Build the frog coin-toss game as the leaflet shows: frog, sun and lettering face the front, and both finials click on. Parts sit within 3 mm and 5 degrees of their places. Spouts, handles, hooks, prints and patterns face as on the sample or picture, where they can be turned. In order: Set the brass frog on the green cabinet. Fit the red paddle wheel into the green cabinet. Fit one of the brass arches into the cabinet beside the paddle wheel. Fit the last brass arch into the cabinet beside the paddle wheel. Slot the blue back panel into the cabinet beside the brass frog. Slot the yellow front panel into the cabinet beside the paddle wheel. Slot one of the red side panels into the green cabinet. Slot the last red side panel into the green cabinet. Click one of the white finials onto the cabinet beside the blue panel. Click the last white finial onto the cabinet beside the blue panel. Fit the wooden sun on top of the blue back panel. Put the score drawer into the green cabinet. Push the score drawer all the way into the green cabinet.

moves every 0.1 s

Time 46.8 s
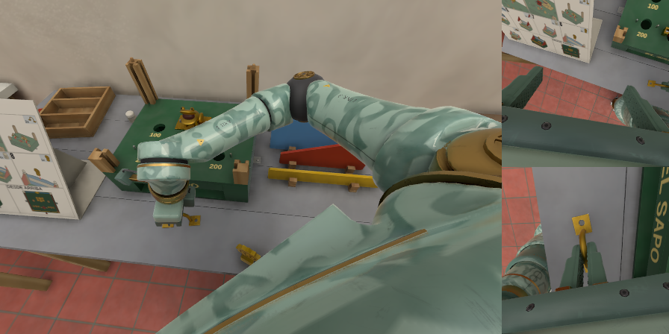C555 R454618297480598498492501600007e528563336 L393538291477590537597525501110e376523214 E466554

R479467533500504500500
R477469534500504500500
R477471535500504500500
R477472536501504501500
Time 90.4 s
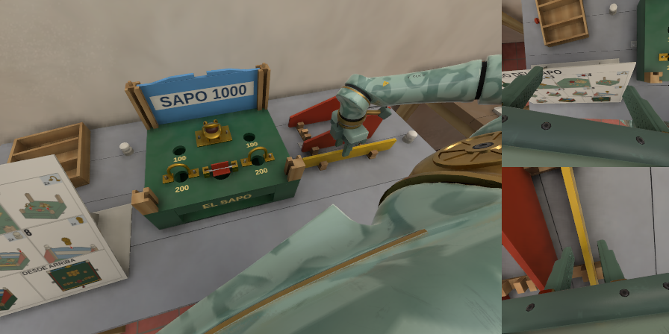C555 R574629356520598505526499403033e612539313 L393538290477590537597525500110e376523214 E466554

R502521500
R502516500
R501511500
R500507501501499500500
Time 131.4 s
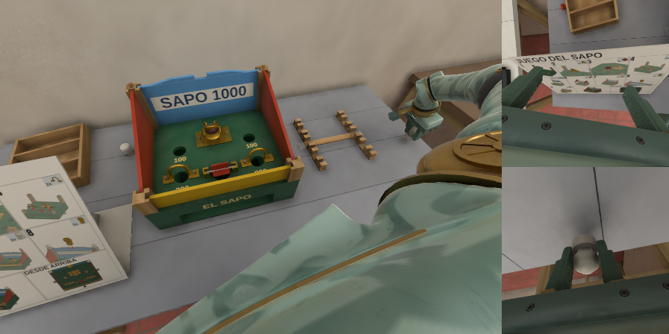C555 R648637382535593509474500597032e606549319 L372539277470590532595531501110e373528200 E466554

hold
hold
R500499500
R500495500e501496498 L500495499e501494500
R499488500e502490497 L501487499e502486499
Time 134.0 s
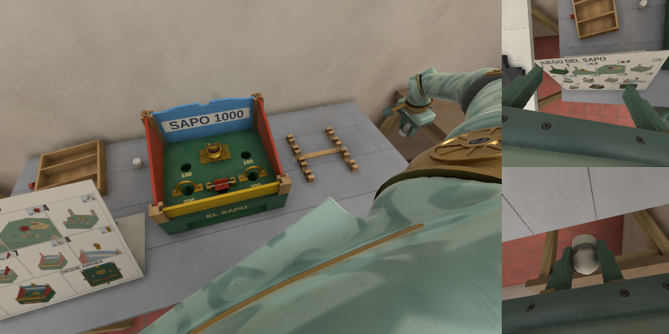C555 R643637387535593509475500597032e604552320 L369539281469590531595532501110e373526202 E466554

R470489503500496501500
R458485505500494501500
R451483505499491502500
R448482506499489502500
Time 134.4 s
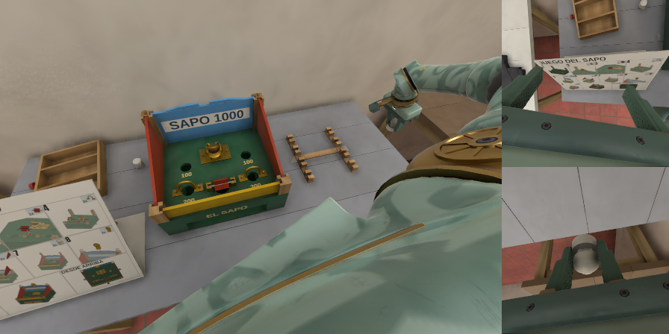C555 R627632389534593512466500594032e608546318 L369539281469590531595532501110e373526202 E466554

R447482506499488502500
R447483506499487502500
R447483506499487502500
R447483506499487501500
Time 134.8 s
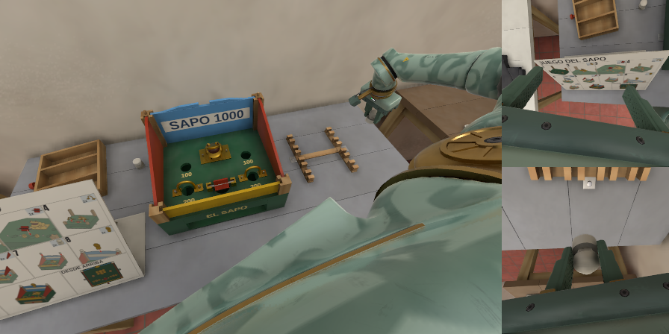C555 R608625391529594517451500587032e608543318 L369539281469590531595532501110e373526202 E466554

R447483506499487501500
R447483506499487501500
R447483506500487501500
R447483506500487501500
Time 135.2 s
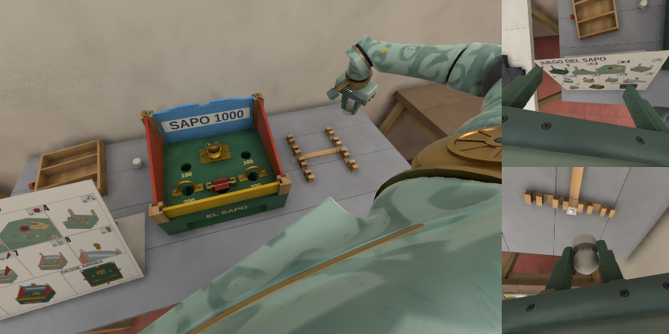C555 R582616393524595522434500575032e605545321 L369539281469590531595532501110e373526202 E466554

R447484506500486501500
R446484506501486500500
R446484506501487500500
R446484506501487500500
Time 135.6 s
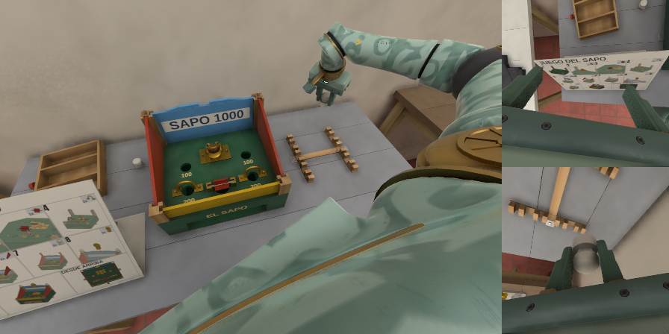C555 R563610396520594526421499562032e597548327 L369539281469590531595532501110e373526202 E466554

R447485506501487500500
R447485506501487500500
R446486506501487500500
R446486506502487499500
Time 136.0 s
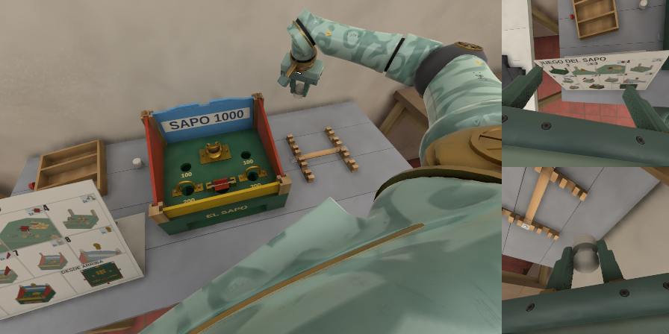C555 R537603398514594531410499544032e585550335 L369539281469590531595532501110e373526202 E466554

R446488506502488499500e465496516
R446489506502488499500e463488516
R451492505502491500500e465489513
R459496504501494500500e467493510
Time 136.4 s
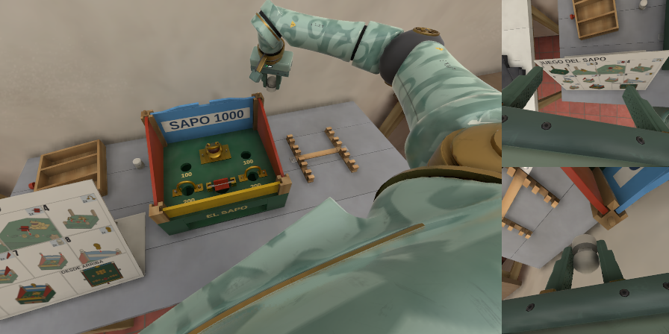C555 R515599401510593536404499528032e570547341 L369539281469590531595532501110e373526202 E466554

R472502503e476496506
R485505502e486498503
R495504500
R499501499
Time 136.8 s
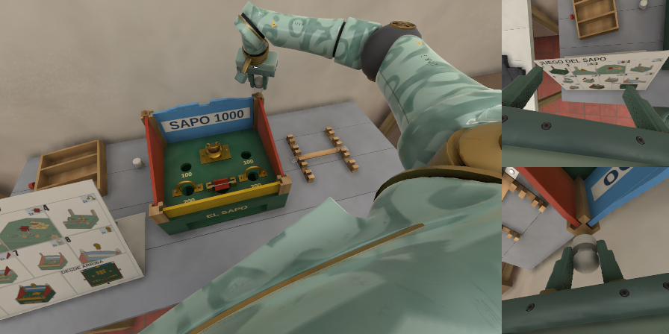C555 R506600402509593536403499526032e563546343 L369539281469590531595532501110e373526202 E466554

hold
hold
hold
R501502500501500499500
R501504501
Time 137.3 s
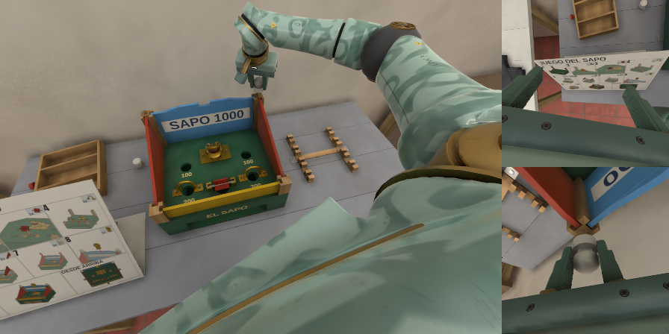C555 R506601402509593536403500526032e563546343 L369539281469590531595532501110e373526202 E466554

R500505501
R499505501501500500500
R500505500
R500506500
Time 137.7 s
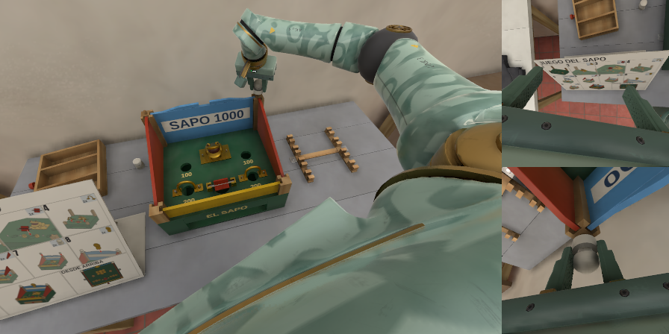C555 R506603402510592537403500526032e562547343 L369539281469590531595532501110e373526202 E466554

R501506500
R500506500
R500506500
R500505500
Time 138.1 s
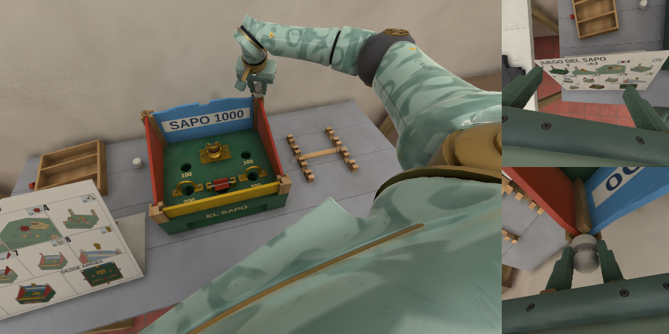C555 R506605402510592537403500526032e562548343 L369539281469590531595532501110e373526202 E466554

R501505500
R501506500
R501509500
R501511500499500499500
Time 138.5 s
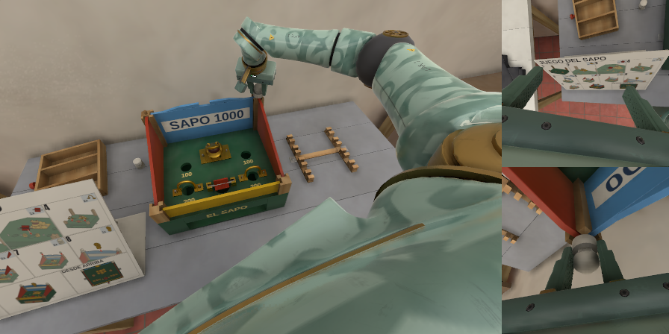C555 R506606403509592538403499526032e562549343 L369539281469590532595532501110e373526203 E466554

R501513500
R501514501
hold
hold
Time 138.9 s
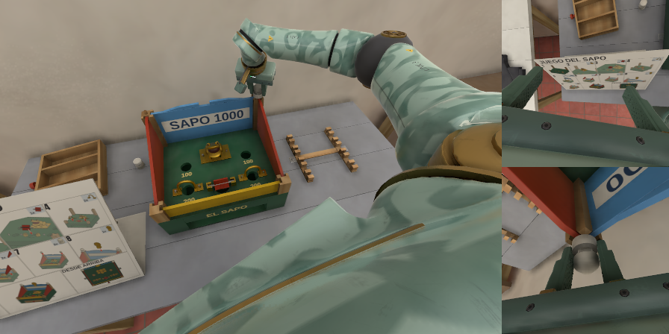C555 R506607403510592539403500526032e561549344 L369539281469590532595532501110e373526203 E466554

hold
R501512501
R501510501
R501506501
R501502501
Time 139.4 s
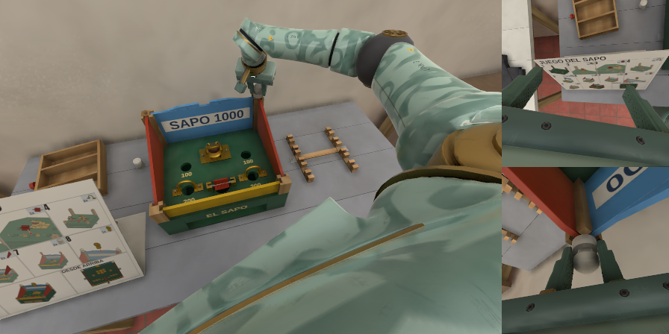C555 R506606402510592538403500526032e562549343 L369539281469590532595532501110e373526203 E466554

R501499501
R500497501
hold
hold
R500499500500500500500
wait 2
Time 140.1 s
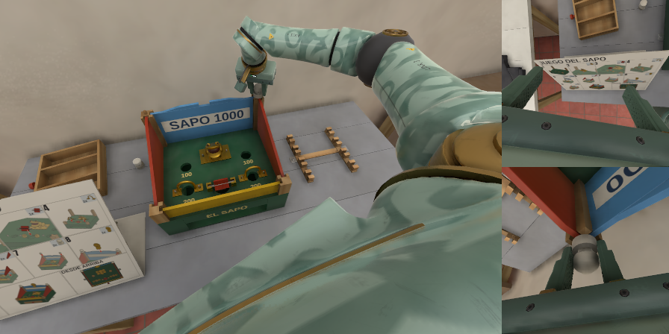C555 R506606402510592537403500526032e562548343 L369539281469590531595532501110e373526202 E466554

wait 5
R500500500500500500516
hold
hold
hold
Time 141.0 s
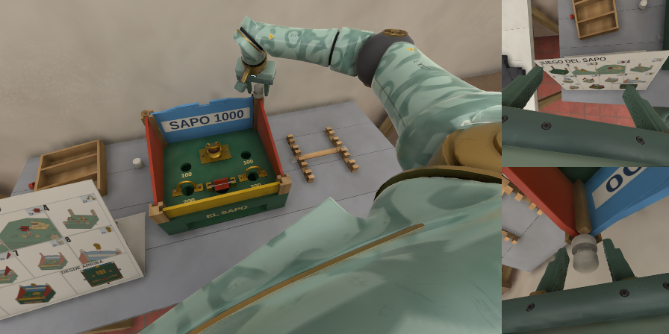C555 R506606402510592537403500526048e562549343 L369539281469590531595532501110e373526202 E466554

hold
hold
R500491498
R500482497
R500471495
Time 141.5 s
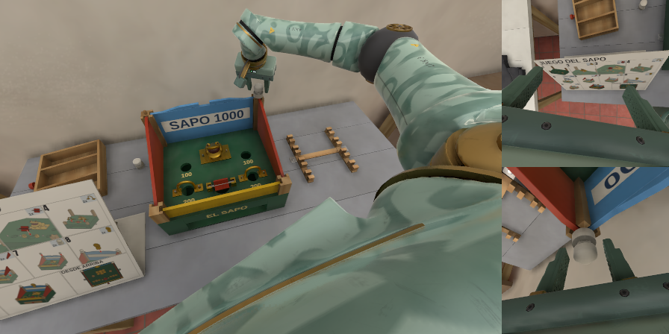C555 R506602401510592537403500526048e562547343 L369539281469590531595532501110e373526202 E466554

R501464492501499502500
R508463488502498507500
R517468485503498512500
R522476485503498513500
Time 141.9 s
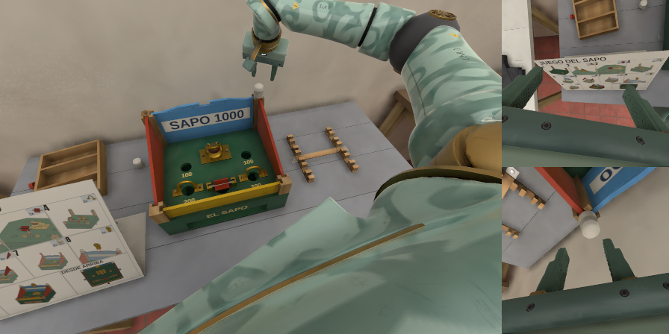C555 R511587396498591541403488523048e573541341 L369539281470590531595532501110e373526202 E466554

R522483487503498512500
R516489491502498508500
R510494494500499504500
R505497497
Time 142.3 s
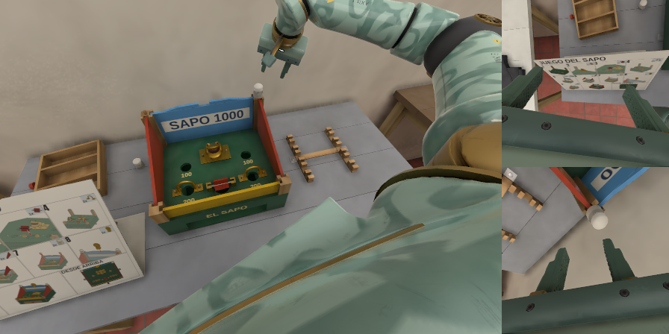C555 R516583393488590542405478521048e586541335 L369539281470590531595532501110e373526202 E466554

R502499499500500500500
hold
hold
B500500498
B499502493
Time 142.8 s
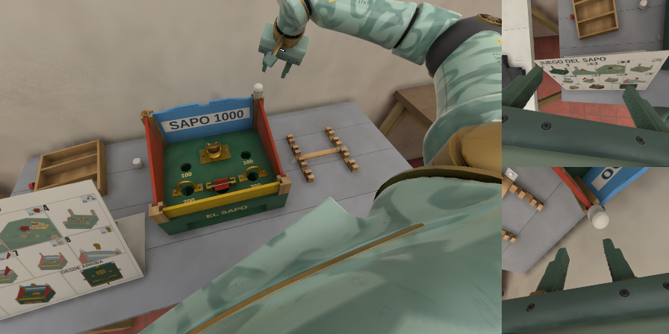C555 R517583393488590542405478521048e587541335 L369539281469590531595532501110e373526202 E466554

B499505485
B498507477
B498509470
B497511462
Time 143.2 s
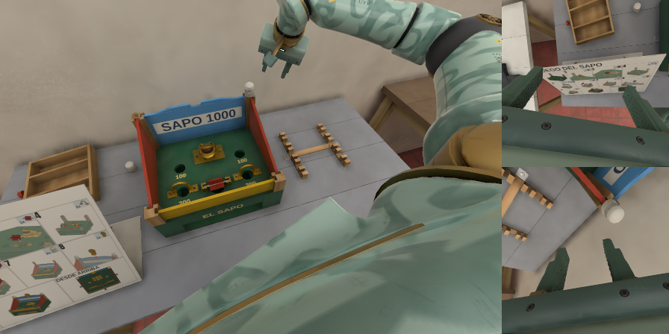C555 R517583393488590542405478521048e588541334 L369539281470590531595532501110e372526203 E466554

B497514454
B497516447
B496518442
R500500499 B496519436
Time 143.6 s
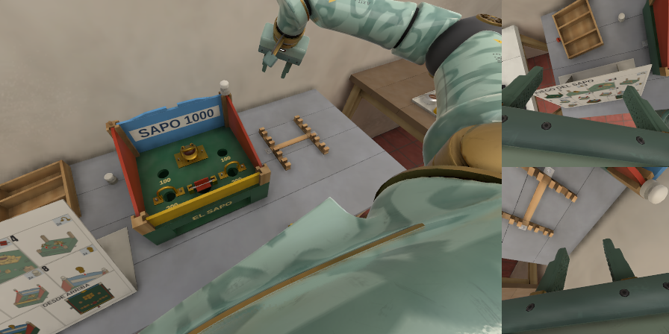C555 R517583393488590542405478521048e589541332 L369539281469590531595532501110e372526204 E466554

B496520431
B496522427
B495523423
B495524419
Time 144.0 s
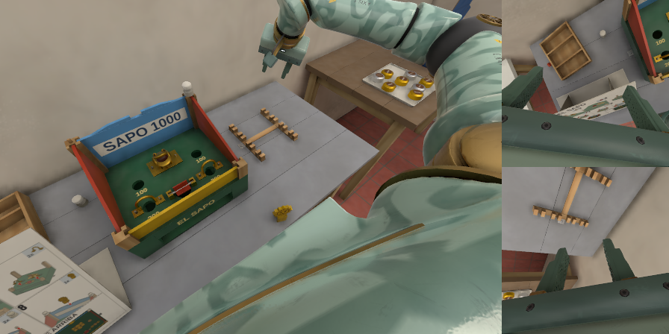C555 R517583393488590542405478521048e587541335 L369539281469590531595532501110e373526202 E466554

B495525417
B495526415
B495526415
B495526414
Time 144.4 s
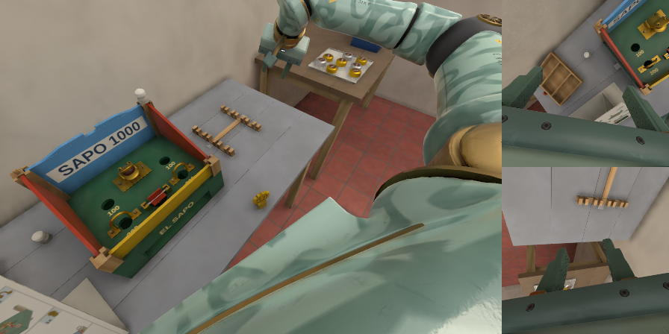C555 R517583393488590542405478521048e587541335 L369539281469590531595532501110e373526202 E466554

B495525415
B495525417
B495524419
B495524421
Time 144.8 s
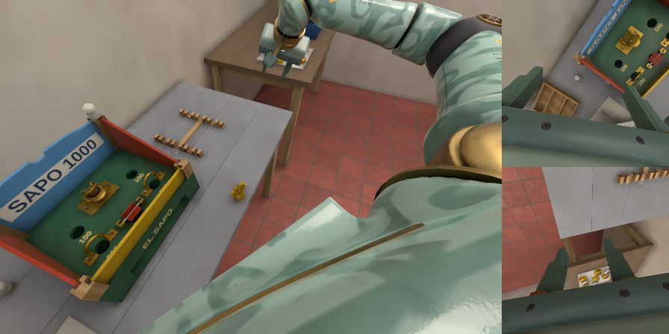C555 R517583393488590542405478521048e587541335 L369539281469590531595532501110e373526202 E466554

B496523425
B496521429
B496519435
B496518440
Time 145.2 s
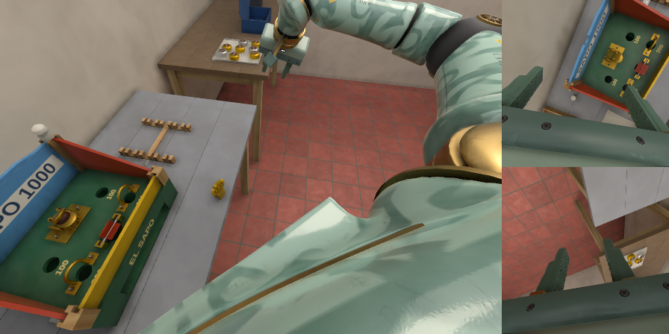C555 R517583393488590542405478521048e587541335 L369539281470590531595532501110e373526202 E466554

B496516447
B497514453
B497512460
B498510467
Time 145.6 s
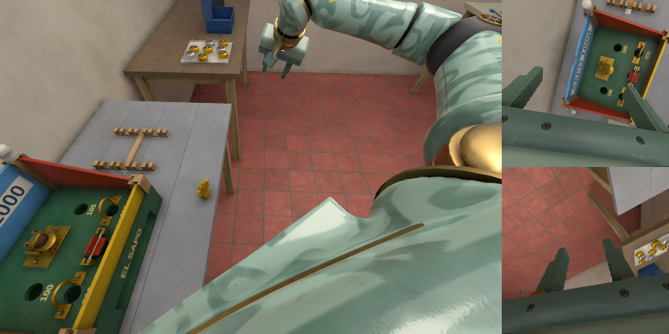C555 R517583393488590543405478521048e587541335 L369539281469590531595532501110e373526202 E466554

B498508474
B499505483
B499502491
hold
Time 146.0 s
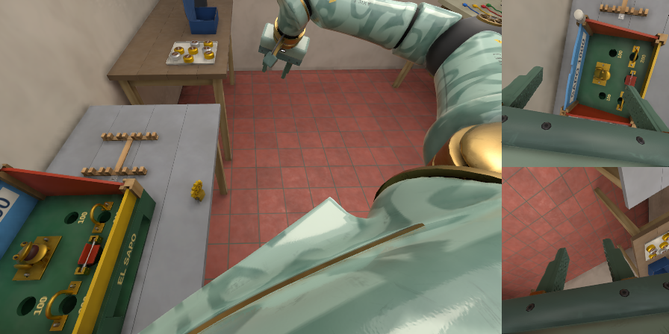C555 R517583393488590543405478521048e587541335 L369539281469590531595532501110e373526202 E466554

hold
hold
hold
E502500
E514500
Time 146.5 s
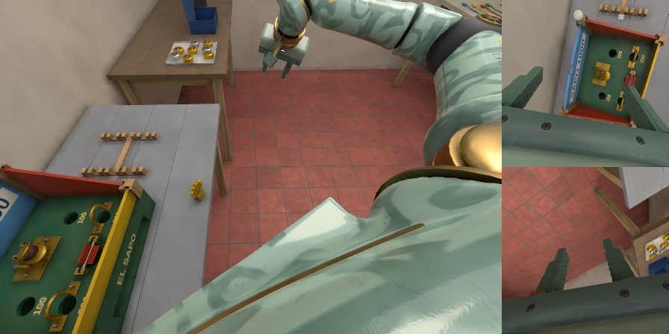C555 R517583393488590542405478521048e587541335 L369539281470590532595532501110e373526202 E466554

E538500
E570500
E601500
E628500
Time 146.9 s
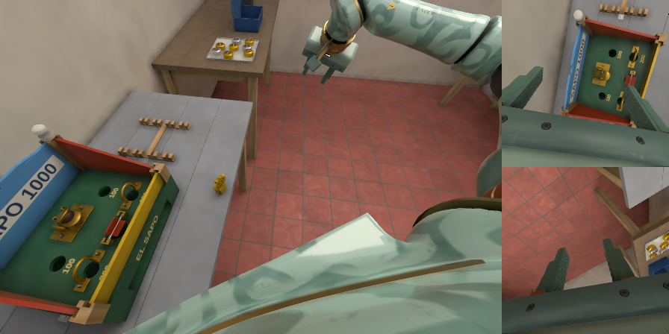C555 R555583384499590544412478543048e609541312 L384539311478590538592532479110e370526233 E479554

E648500
E659500
E662500
E654500
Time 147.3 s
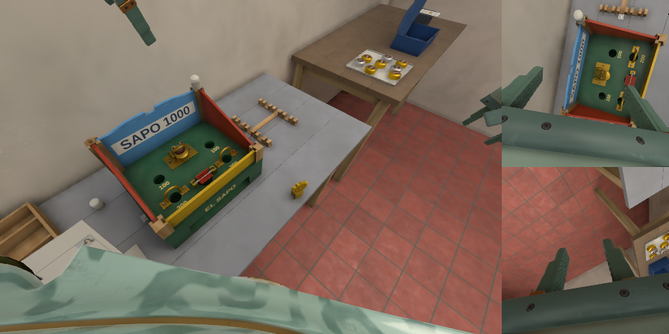C555 R628583332522590538448478583048e636541242 L445539360501590544567532433110e391526302 E511554

E638500
E613500
E581500
E547500
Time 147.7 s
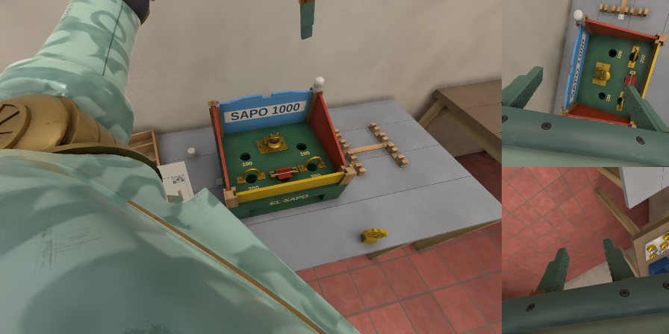C555 R663583247539590520502478597048e620541167 L525539370525590536520532407110e448526350 E544554

hold
hold
hold
hold
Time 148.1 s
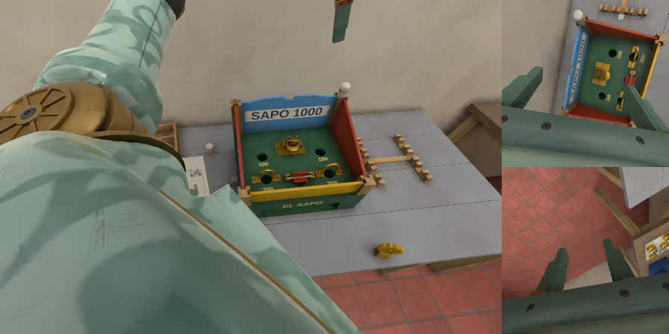C555 R664583228541590515513478597048e612541153 L541539366529590533509532406110e462526356 E551554

hold
hold
L494504501500500500460
L486511503500499500460
L475521507499497499460
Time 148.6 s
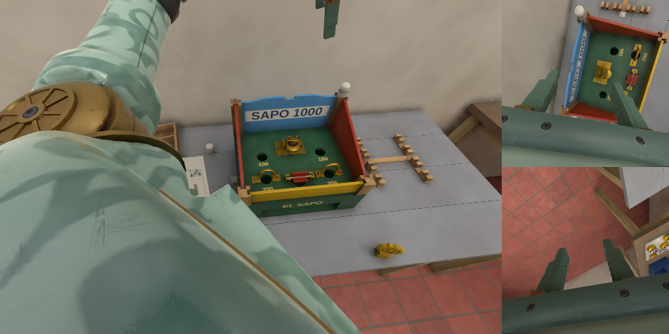C555 R664583228541590515513478597048e612541153 L537543367529590533510532406070e459528356 E551554

L465529509498494498487
L460534511497491498500
L458536511497489498500
L459537510496488498500
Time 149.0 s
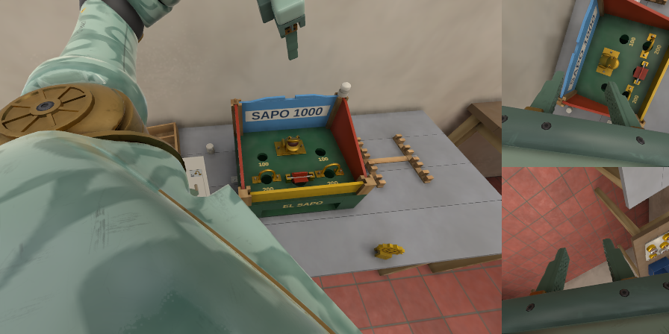C555 R664583228541590515513478597048e612541153 L520557372527590533524527407057e441535353 E551554

L459537510496487497500
L460539510496487497500
L460539510497487497500
L461539510497487497500
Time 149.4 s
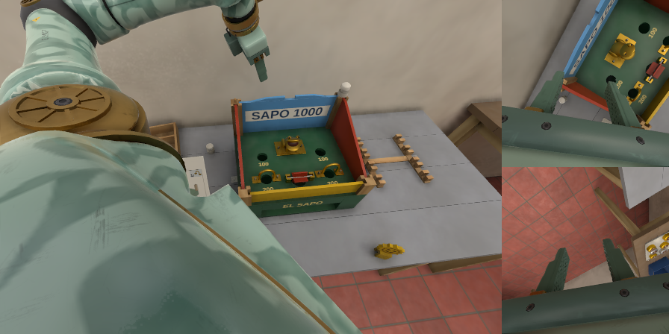C555 R664583228541590515513478597048e612541153 L504574376525591534543521412057e422537344 E551554

L461540510496487498500
L462541509496487498500
L463541509497487497500
L464542509498487497500
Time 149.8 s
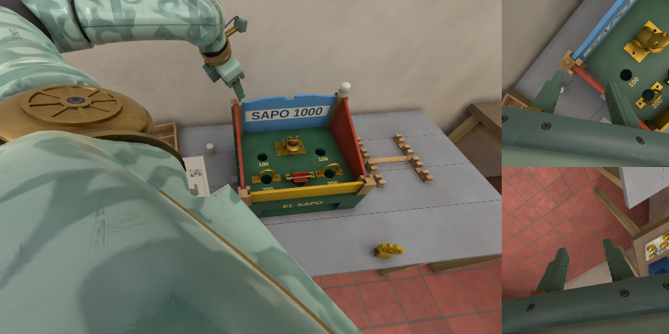C555 R664583228541590515513478597048e612541153 L490590380522592533558515420057e410533335 E551554

L464543509497487497500e486498486
L466544509497487497500
L467544508498487497500
L468545507498487497500
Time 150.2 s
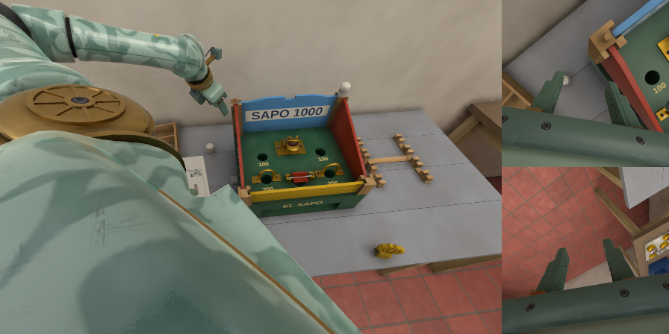C555 R664583228541590515513478597048e612541153 L474611384520592534574508434057e406532331 E551554

L470546507497487497500
L472548507497487497500
L474550506498487497500
L478550505498487497500
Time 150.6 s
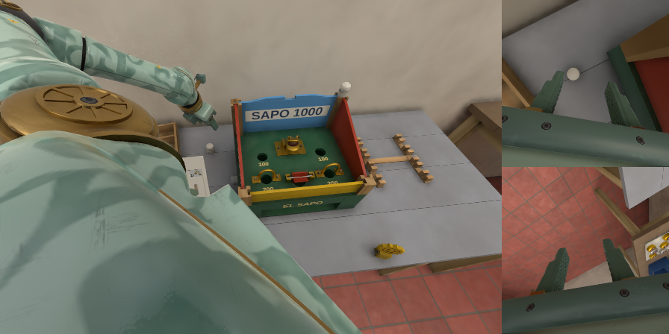C555 R664583228541590515513478597048e612541153 L462632387517593533586502449057e408534333 E551554

L482550504498488497500
L487547503499491498500
L491542502500495499500
L496530501500498500500
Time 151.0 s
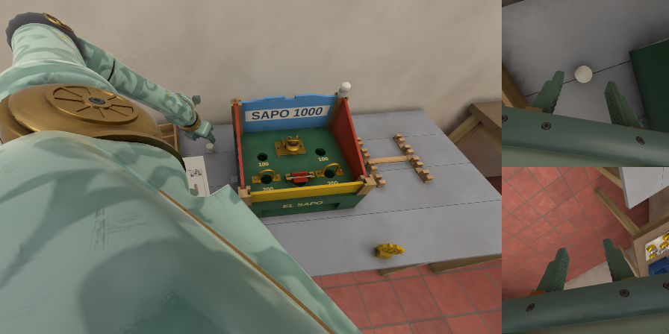C555 R664583228541590515513478597048e612541153 L458649388516593534591499459057e416541340 E551554

L499518500500499500500
hold
L500501500
hold
hold
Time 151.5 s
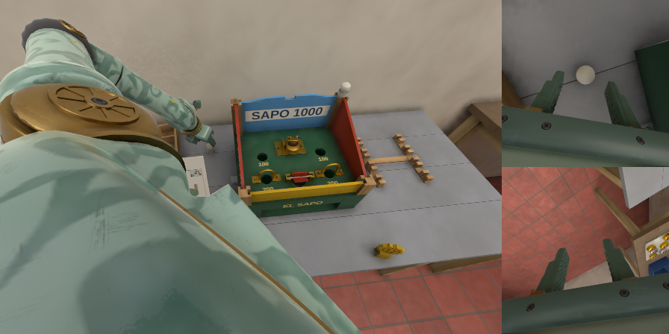C555 R664583228541590515513478597048e612541153 L457654389516593534592499460057e418544341 E551554

hold
hold
L500500500
L500500501
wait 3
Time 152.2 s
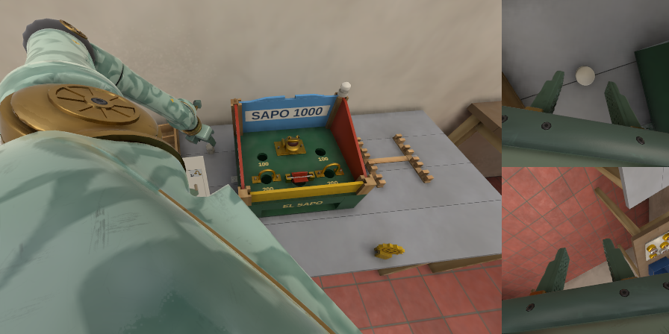C555 R664583228541590515513478597048e612541153 L457654389516593534592499460057e418544341 E551554

L501506500
L502513502
L503521503
L503526504
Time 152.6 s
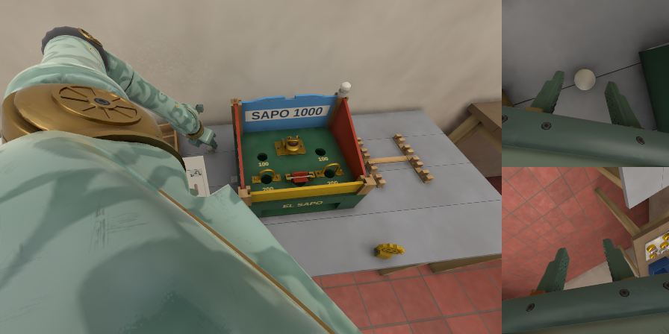C555 R664583228541590515513478597048e612541153 L458659390516593534592499460057e422547343 E551554

L502525504e520515509
L501519503500499500500e517512507
L501511503e509510503
L500508500e505506501
